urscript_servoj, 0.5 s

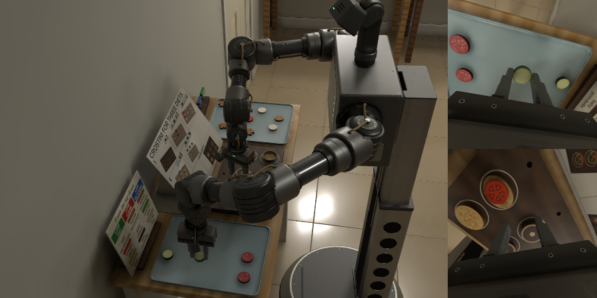R joints 92 -8 -110 91 -70 1 -52, 444 43 75, 0 0 -100, 87 -50 0, 47. L joints 97 48 -120 91 -65 4 38, 531 414 78, 1 1 -100, 100 -9 1, 33. Torso joints 854. Base. Camera 275 1379 1346, 12 -75 -65, -99 -12 -5
servoj([1.5999, -0.1379, -1.9186, 1.5813, -1.2194, 0.0213, -0.9018]) # right
rq_move(147) # right
servoj([1.6995, 0.8332, -2.1015, 1.5887, -1.1306, 0.0653, 0.6549]) # left
rq_move(177) # left
set_torso([0.854])
set_base([0.000, 0.000, 0.0000])

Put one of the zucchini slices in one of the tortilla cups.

servoj([1.6316, 0.2481, -1.9899, 1.9294, -1.1709, -0.0822, -0.9688]) # right
servoj([1.6530, 0.6136, -2.0103, 1.8234, -1.1748, -0.0375, 1.0933]) # left
rq_move(180) # left
set_torso([0.857])
set_base([0.000, 0.000, -0.0006])
